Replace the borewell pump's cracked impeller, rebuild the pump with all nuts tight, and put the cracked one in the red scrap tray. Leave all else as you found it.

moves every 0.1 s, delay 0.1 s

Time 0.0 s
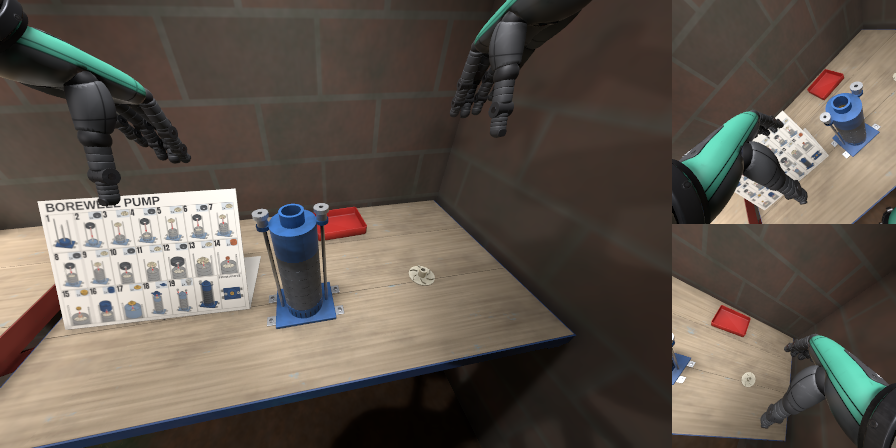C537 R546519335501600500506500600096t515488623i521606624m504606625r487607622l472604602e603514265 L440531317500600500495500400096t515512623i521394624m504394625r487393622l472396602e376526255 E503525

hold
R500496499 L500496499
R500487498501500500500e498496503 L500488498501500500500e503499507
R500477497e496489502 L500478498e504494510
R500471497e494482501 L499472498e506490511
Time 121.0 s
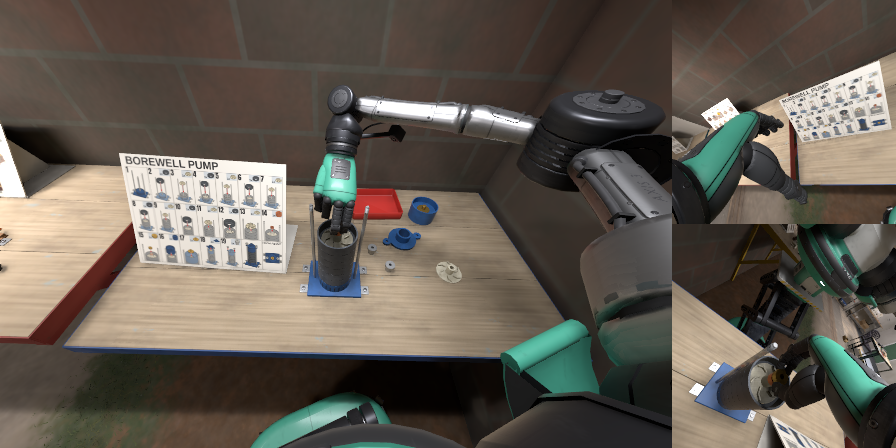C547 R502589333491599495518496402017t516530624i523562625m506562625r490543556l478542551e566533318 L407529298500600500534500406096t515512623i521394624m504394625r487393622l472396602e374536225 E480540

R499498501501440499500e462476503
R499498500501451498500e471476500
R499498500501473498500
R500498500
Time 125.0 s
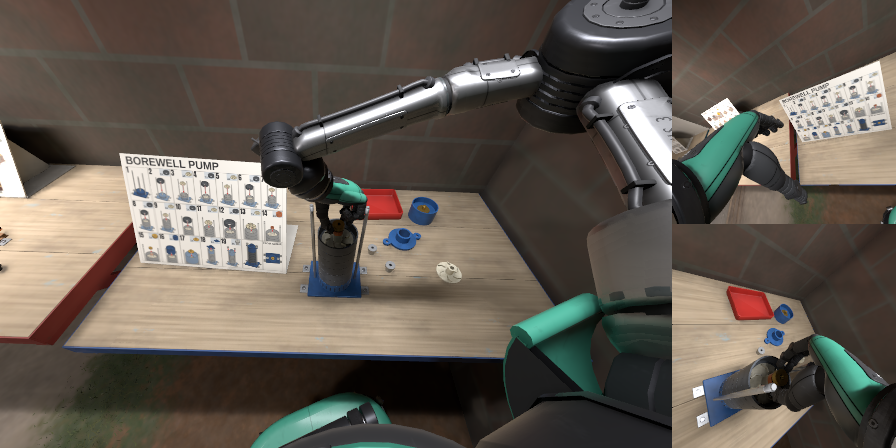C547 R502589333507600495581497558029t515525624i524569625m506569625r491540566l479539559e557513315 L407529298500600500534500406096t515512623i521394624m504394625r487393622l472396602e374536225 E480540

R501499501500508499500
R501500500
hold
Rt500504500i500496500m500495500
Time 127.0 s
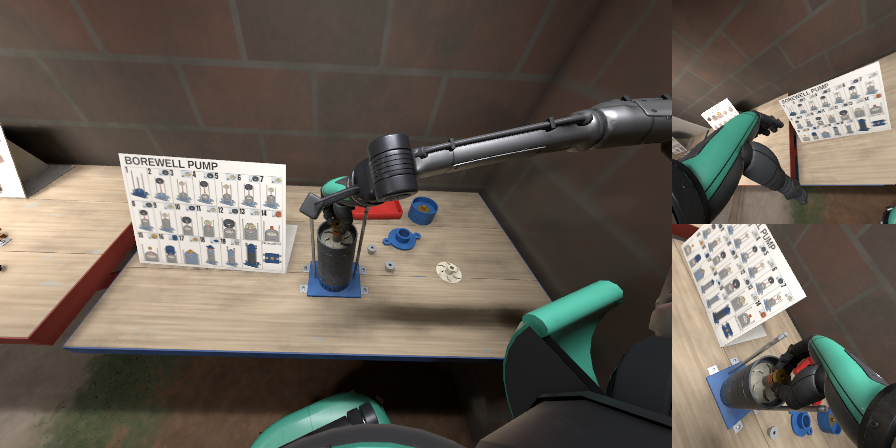C547 R502589333506600508441497580017t515531624i523563625m506563625r490539558l479539553e597520299 L407529298500600500534500406096t515512623i521394624m504394625r487393622l472396602e373536225 E480540

R499499499499459501500
R499498499500460502500m499487495r499501499l500501499e509518495
R499498499500461502500
R499498500500461501500t505527490i499490496m500488495r499501499e496512508
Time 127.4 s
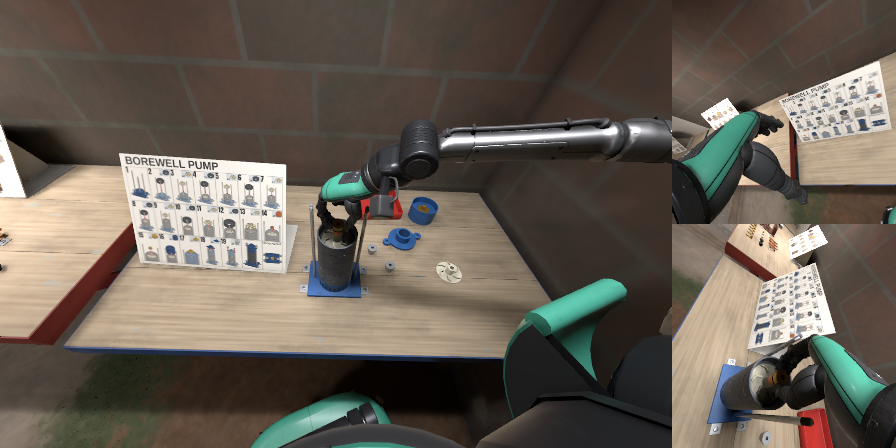C547 R502589333499600509404497526017t513530624i523561625m505562625r490541557l479541551e604527294 L407529298500600500534499406096t515512623i521394624m504394625r487393622l472396602e374536225 E480540

R499498500500458500500
R499498500500455500500
R499498499500450501500r500502499l500501500
R500498499500444501500e464500529
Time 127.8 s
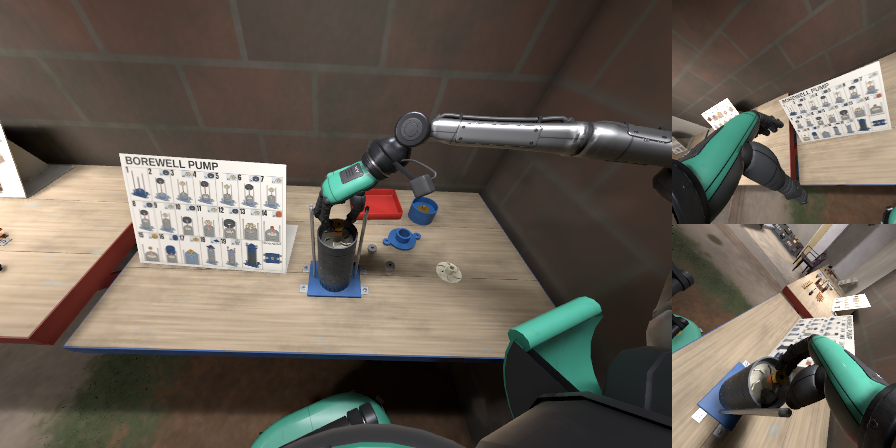C547 R502589334495600508403497475017t516529624i524562625m506561625r490541556l478541551e600529299 L407529298500600500534500406096t515512623i521394624m504394625r487393622l472396602e374536225 E480540

R500498500499440500500
R499498500499440500500e449497530
R499498500500440500500
R500498500500440500500
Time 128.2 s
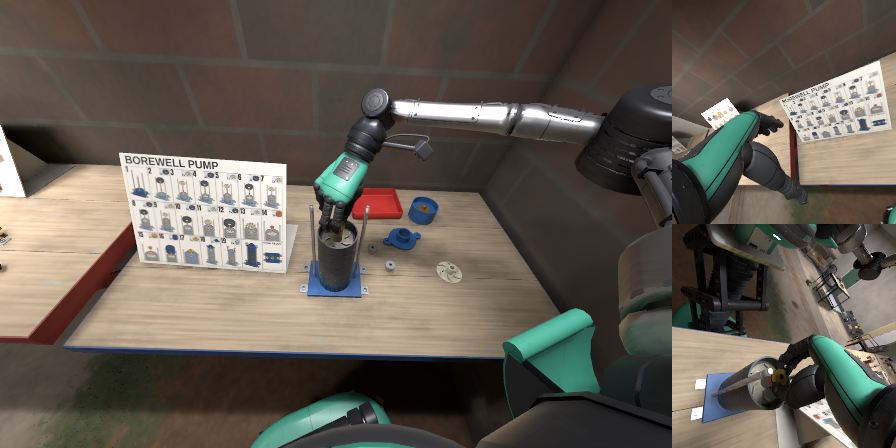C547 R502589333490600501452496412017t517530624i524562625m506562625r490543556l478542551e584529311 L407529298500600500534500406096t515512623i521394624m504394625r487393622l472396602e374535225 E480540

R500498500500439499500t500526490i498487496e448497516
R499498500500439499500
R499498500501440499500e459494507
R500499500501441499500e466488503
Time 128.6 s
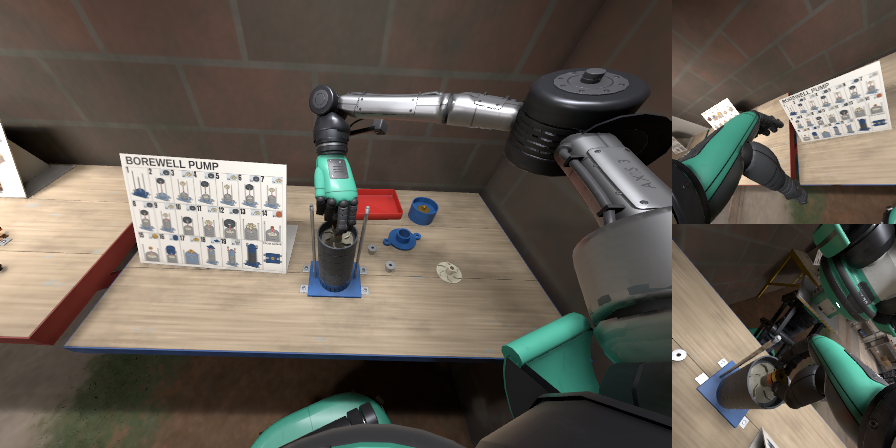C547 R502589333491599493535497406016t517531624i525563625m506562625r490543556l478542551e564529318 L407529298500600500534500406096t515512623i521394624m504394625r487393622l472396602e374536225 E480540

R500499500501457498500e476484500
R500498500501480498500
hold
R501499500500499499500
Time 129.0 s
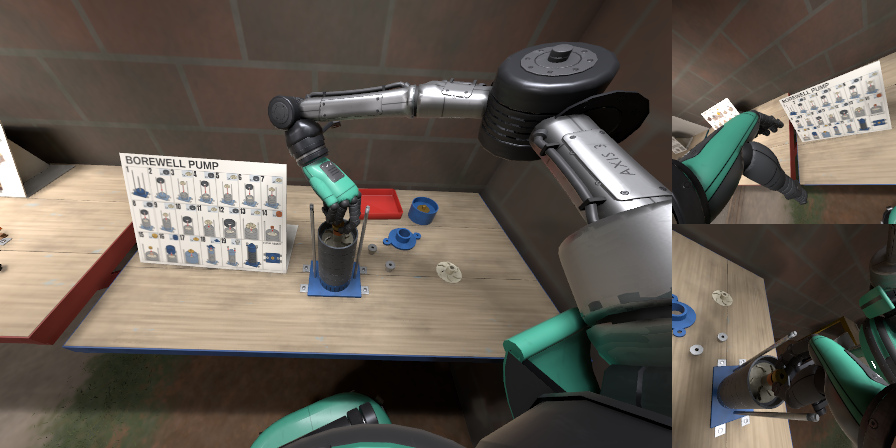C547 R502588333497600491581497442016t516531624i525562625m506562625r490543556l478542551e555524318 L407529298500600500534499406096t515512623i521394624m504394625r487393622l472396602e374536225 E480540

hold
Rt500523491i497489496m499489495
R501498500t500511497i499495498m500495498
R501498500500502500500t501500500i501500500m501500500
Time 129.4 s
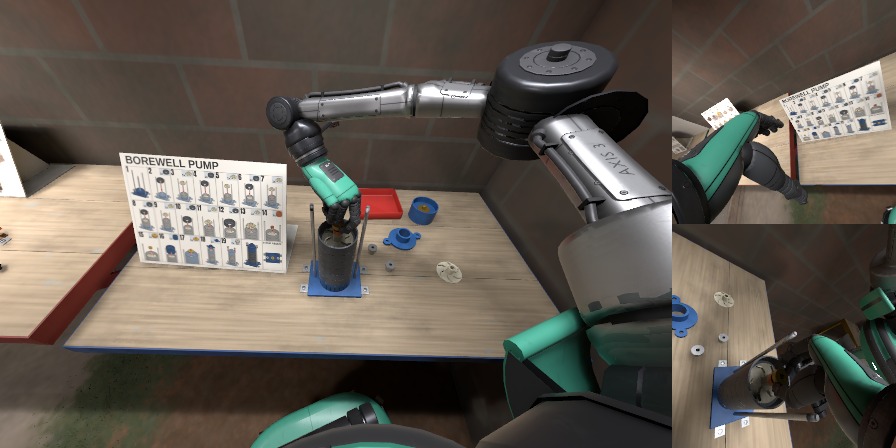C547 R502588333498600490582496442017t515530624i524562625m506562625r490543556l478542551e554524318 L407529298500600500534500406096t515512623i521394624m504394625r487393622l472396602e374535225 E480540

R501497499500510500500t501499500i501501500m500501500
R501497499501521500500t500499500i500502500m500501500
R501498500501535500500t500499500i499503500m500502500e515502499
R501500500500548499500t500497500i500504500m500504500
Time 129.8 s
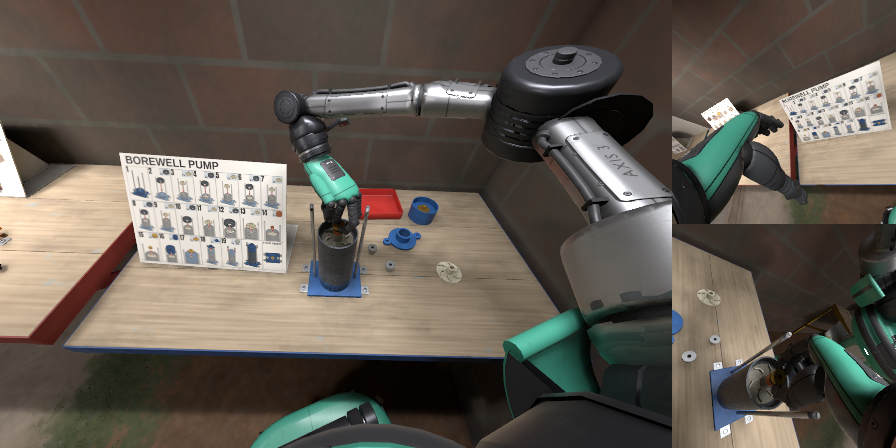C547 R502588333496600492568497427022t515527624i525564625m506564626r490543556l478542551e556525318 L407529298500600500534500406096t515512623i521394624m504394625r487393622l472396602e374536225 E480540

R501500499499556500500t501497499i500503500e533502495
R501500498499559500500t500498500r500499502l500499501
R501498498500559500500i499501500r500498504l500498504e549501486
R500499498500559500500r500499503l501497504
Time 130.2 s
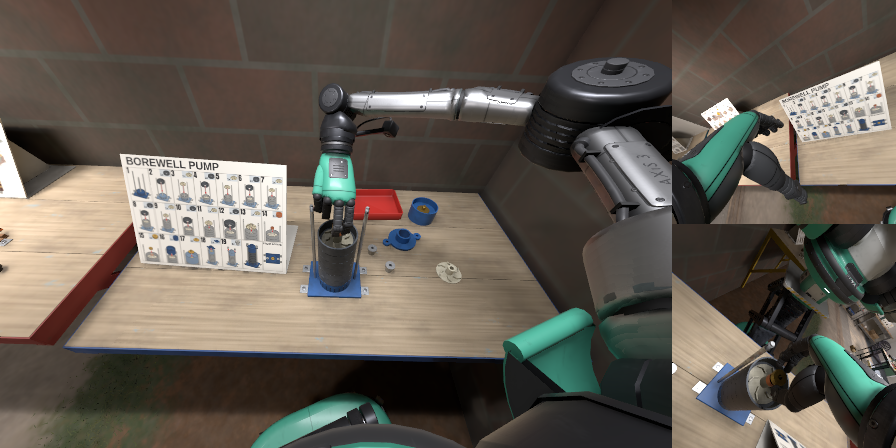C547 R502588333492600497495497400028t516525624i525568625m506568626r490542557l478541552e569526316 L407529298500600500534500406096t515512623i521394624m504394625r487393622l472396602e374536225 E480540

R500499498500559500500t499501500r500499506l501499505e552499476
R500499498500559501500
R499499498500558501500r500500504l500500503
R499500498500557500500r500500502e538499469
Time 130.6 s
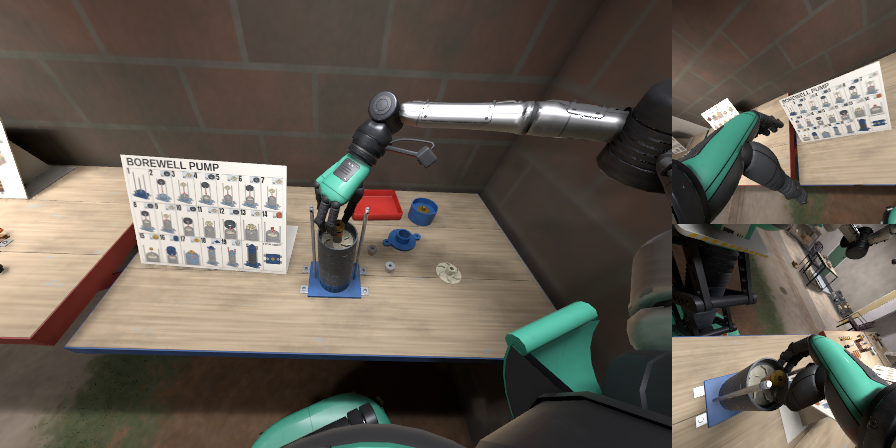C547 R502589334493600504422497437028t515525624i524568625m506568626r490541563l478540557e589527307 L407530299500600500534500406096t515512623i521394624m504394625r487393622l472396602e374536225 E480540

R499500499500552501500r500500502l500500502
R498500499501544501500l501500501
R498499501501540501500m499501500
R497499503500539500500m499503500
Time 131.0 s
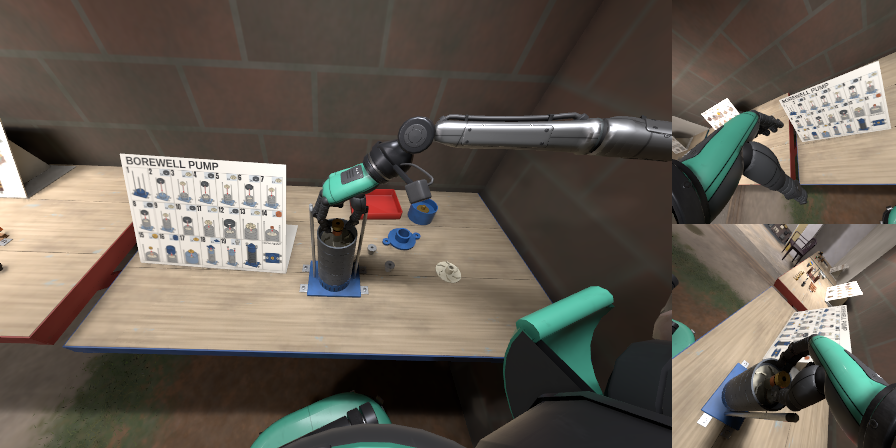C547 R502588333497600509400497508027t515525624i524568625m507567626r490541565l479539559e603526296 L407529298500600500534500406096t515512623i521394624m504394625r487393622l472396602e373536226 E480540

R496499503500539499500m498502499e504505498
R498500501500539499500e499513504
R500500500501543499500m500499500e493512511
R501499500501548499500m501500500 Le500498499
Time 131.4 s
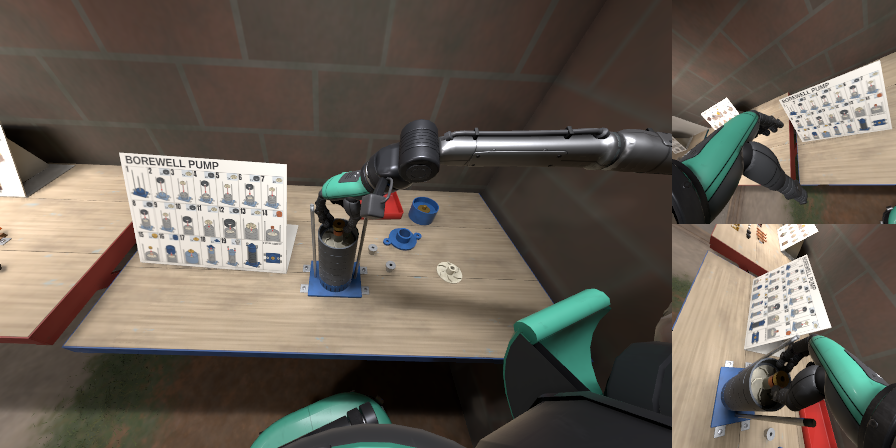C547 R502588333502600508416497555028t515525624i524568625m506569625r490541565l479539559e604528294 L407529298500600499534499406096t515512623i521394624m504394625r487393622l472396602e374536225 E480540

R500500501501553499500
R499499502501556499500
R499500502501558498500
R499499502501559498500
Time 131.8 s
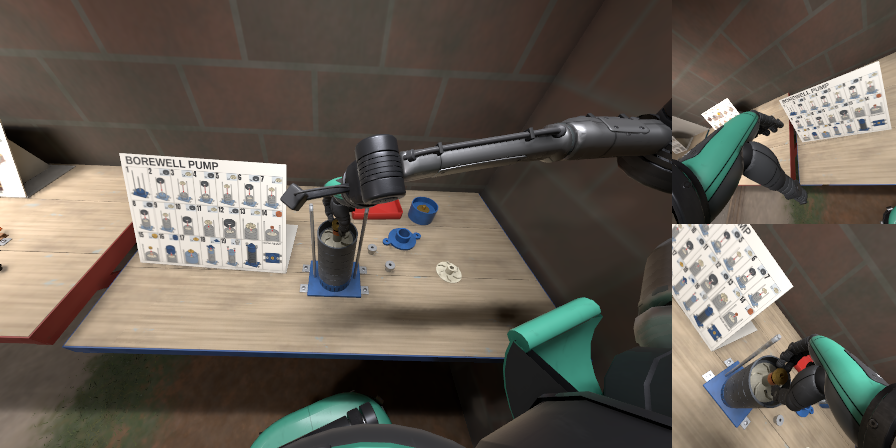C547 R502588333506600504477497597028t515525624i524568625m507569625r490541565l479539559e593526305 L407529298500600500534500406096t515512623i521394624m504394625r487393622l472396602e374535225 E480540

R499499501500559498500e438491526
R500501500500558497500e439477516 Le500500500
R501501500499558497500e442463505
R501500500500559498500e449467499
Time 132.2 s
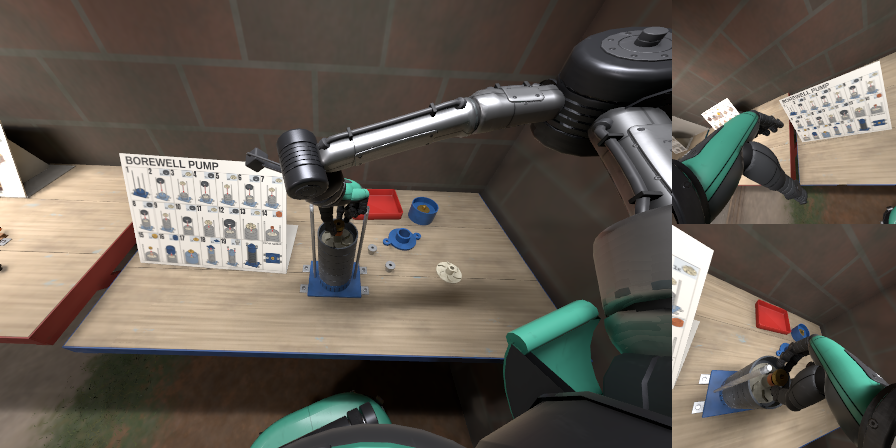C547 R502589333508600497557497582028t515525624i524568625m507569625r490541565l479539559e569520315 L407529298500600500534500406096t515512623i521394624m504394625r487393622l472396602e374535224 E480540

R501498501500551498500e460476496
R500499500500529498500
hold
hold
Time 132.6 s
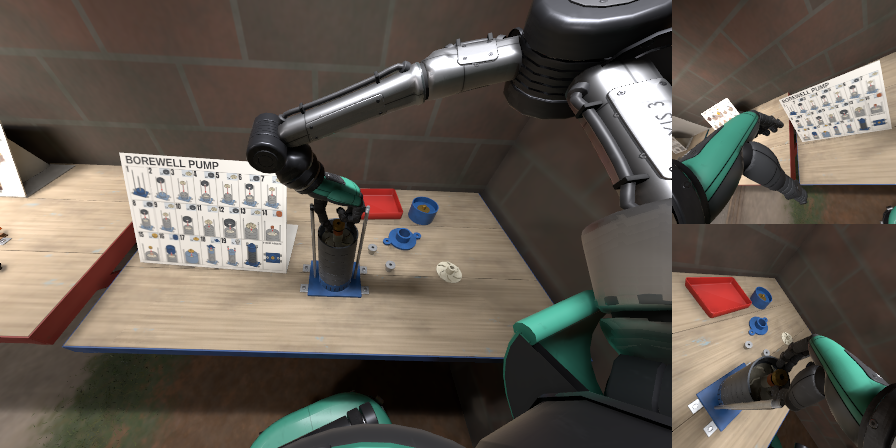C547 R502588333507600493593496538028t515525624i524568625m507569625r490541565l479539559e553510314 L407529298500600500534499406096t515512623i521394624m504394625r487393622l472396602e374535225 E480540

R501500500
hold
Rt500501500i500499500m500499500
R500500500500499500500t500504500i500495500m500495500
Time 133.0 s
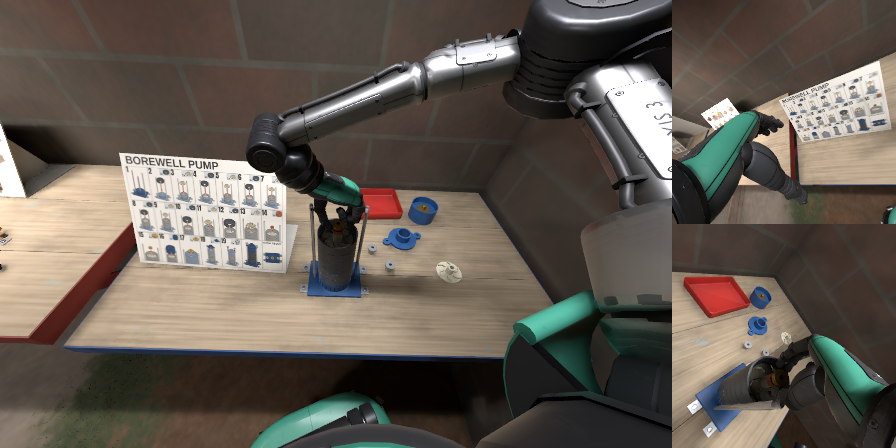C547 R502588333507600493592496538028t515525624i524568625m507569625r490541565l479539559e552510314 L407529298500600500534500406096t515512623i521394624m504394625r487393622l472396602e374535225 E480540

R500500500500498501500t500504500
R500500500500498501500t500504500i499495500m500495500
R501499500500497500500t500499500i499495500m500495500
R501499499500493500500t501508498i499497499m499497499e501495498
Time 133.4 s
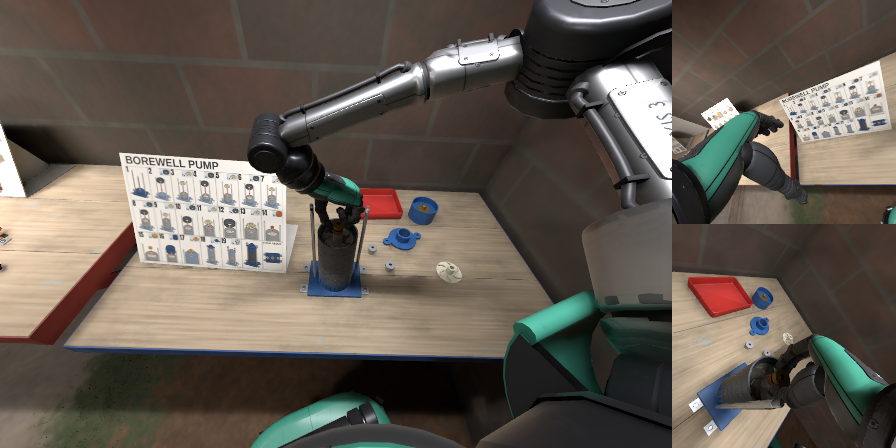C547 R502588333507600493591497541021t515527625i524563626m507563626r490541565l479539559e553510314 L407529298500600500534500406096t515512623i521394624m504394625r487393622l472396602e374535225 E480540

R500500499500486500500t502520494i499493497m499493496r500500497l500500498
R500500499500471500500t503529489i498489495m499490494
R500500499500454501500t502528490i498488496m500490495r500500497l501500497e526491493
R501499499500443501500i498487496m500489496r500500497
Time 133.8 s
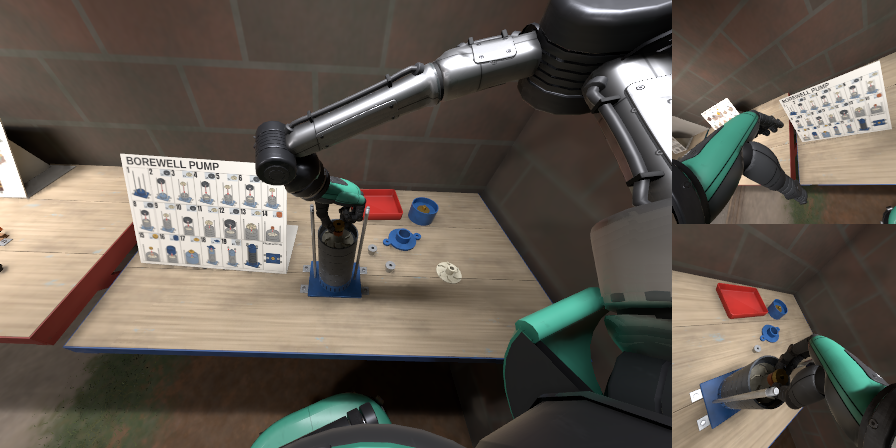C547 R502589333508600495575497566017t516530624i523563625m506562624r490541563l479539557e556509314 L407530298500600500534499406096t515512623i521394624m504394625r487393622l472396602e374535225 E480540

R501500499500440501500t501526490l501501498e549496487
R500500498500441501500r500500497l500500498e558509486
R499500498500441501500e568529484
R500500498500441501500i498486495r500501497l500500498
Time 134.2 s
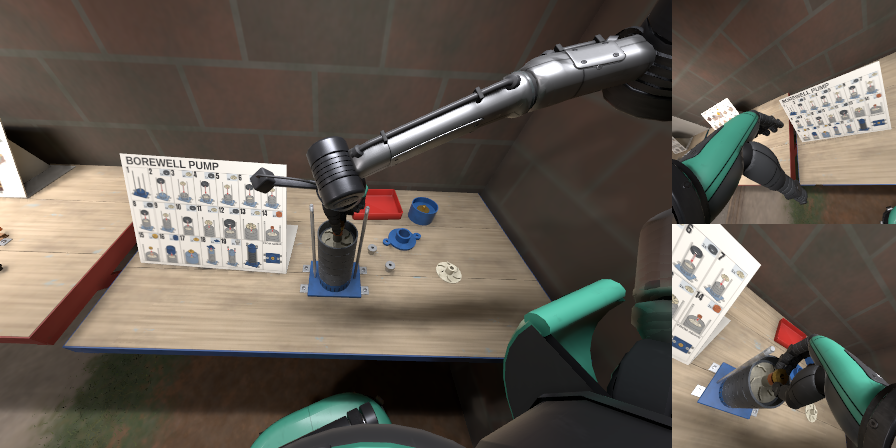C547 R502588333509600503500497600017t515531624i524563625m506563625r490541560l479540554e574508309 L407529298500600500534500406096t515512623i521394624m504394625r487393622l472396602e374535225 E480540

R500499498500442502500
R500499498500448502500
R499499498500454502500m499487494r500501498l500501498
R499499498500458501500
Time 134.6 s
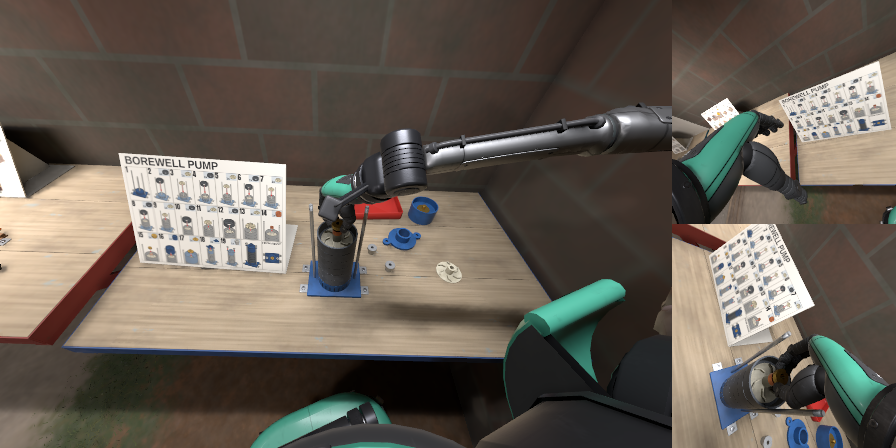C547 R502588333504600509424497565016t513531624i524562625m506563625r490542557l479540552e601522296 L407529298500600500534500406096t515512623i521394624m504394625r487393622l472396602e373535224 E480540

R499499499500459501500
R499498500500461502500e504512498
R499498500500461502500e501518504
R500498500500459501500t505527490i498489496m500488495r499501500l500501500e495521510 Le500501500
